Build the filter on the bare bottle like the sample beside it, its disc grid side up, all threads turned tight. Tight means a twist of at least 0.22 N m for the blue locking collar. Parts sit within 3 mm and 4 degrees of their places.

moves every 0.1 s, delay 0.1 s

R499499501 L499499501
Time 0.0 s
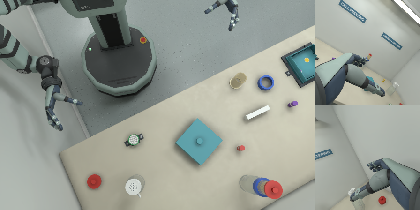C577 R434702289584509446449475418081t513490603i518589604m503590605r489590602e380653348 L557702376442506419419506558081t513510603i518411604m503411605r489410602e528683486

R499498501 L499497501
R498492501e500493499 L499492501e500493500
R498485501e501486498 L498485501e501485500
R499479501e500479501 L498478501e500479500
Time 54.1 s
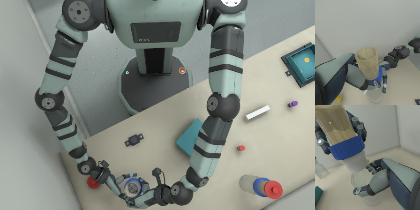C577 R483759229593535512513500401064t513501604i518577605m503578605r489577602e416704304 L486735231453579540565500576059t513494604i518423606m503423605r489427602e551675293

R501499502t501526498i499486500m500493500 Lt500487500i500506501m500505500r501502500
R501499502501502500500t501531497i499483500m500492500r500495500 L500499503499499500500t500499500i500501500m500501500r500501500
R501499502t502532496m500491500 L500499503499497500500t500501500i500499500m500499500r500499500
R501499502500502500500 L501499503500497500500
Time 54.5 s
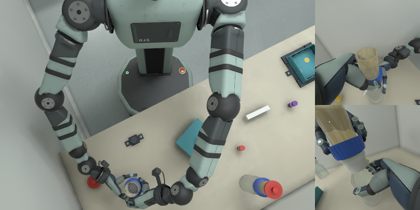C577 R483759229593535511511500401063t512502605i518577606m503578605r489577602e416704304 L485735231453579539564500577061t513496604i518423606m503423605r489427602e551674293

R501499502500503500500t502531496 L501499503500497501500t500499500i500499500m500499500r500498500
R500499502500504500500 L501499502500497501500t501500500i500499500m500499500
R500499502500510500500t502529497 L501499502500491500500t501504500i500496500m500495500r500495500
R501499503500521500500t501527497i499484500m500492499e487505512 L501499503501479501500t501510500i500492500m500492500r500490500
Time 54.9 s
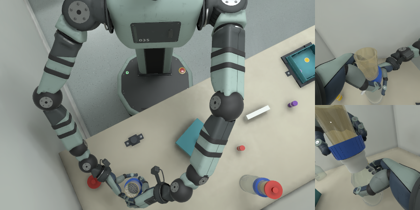C577 R483759229594535507507500400063t513502604i518578606m503578606r489578602e414704305 L485735231451579537561501579064t512497604i518421606m503421605r489425602e552671293

R501499506500530500500t501525498i499486500 L501499505501470501500m500495500r500492500e504462504
R502498507500536500500m500493499e495518516 L502500506501463501500t500504500i500497500m501499500e496464506
R503498506500542500500t501524498i500487500e511527512 L501500505500458501500i500501500m501502500e490471506
R503498505500545500500t501523498i500487500m501494500r501496500e531533506 L501501504500456501500r501500500
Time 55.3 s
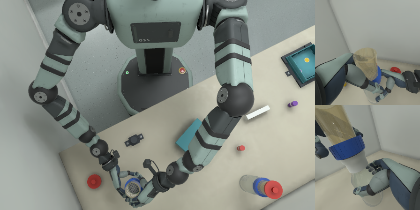C577 R484759229589535469467500406063t512502604i517577606m503578605r489577602e409708311 L485735231439578515523500597080t513507604i518413605m503415605r489416602e554655295

R505498504500545500500t501522499e552534499 L500501504500456501500i500502500m500501500
R506499503500545500500t501521499i500488500e573531493 L499501504500456502500i500501500
R506500504500541500500t501520499i500489500 L499500504499459501500
R506500504501536500500m500495500e584508492 L499500503499464501500
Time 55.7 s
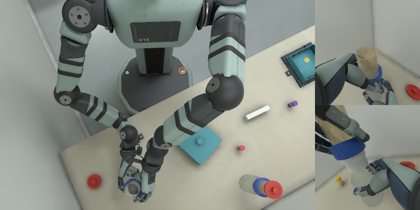C577 R483759229550535421416500446064t513502604i518577606m503578605r489577602e429722312 L485735231442577474459500591077t513506604i518416605m504416605r490416602e544651296

R506499503500531500500t500519499i499490500e575498495 L498501503500469501500e464530504
R504499502499519500500t500518500e547496498 L499502503501481501500
R502498501t500517500i499491501
Rt500517500m500496500
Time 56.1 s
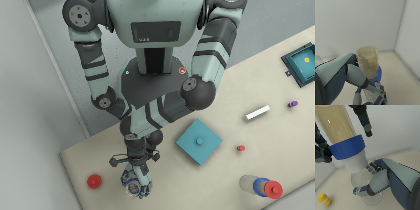C577 R484759230513535407401500486064t513501604i518577605m504578605r490577602e457723309 L485735231457576451425500566077t513506604i518416605m504416605r490416602e530660298

hold
Rt500521499i499490500m500495500
Rt500524499i499488500m500494500
Rt500525498 L500500500
Rt500524499
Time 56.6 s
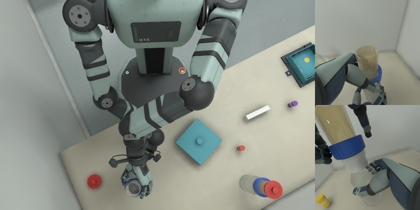C577 R484759230512535407401500487064t513501604i518577606m504578605r490577602e458723309 L485736231458576451424499565077t513506604i518416605m504416605r490416602e530661298

Rt500523499
hold
hold
L502499501t499498500i500502500m500502500r500502500e504503498
L503499501499502500500t499495500i500505500m500505500r500505500e508503496
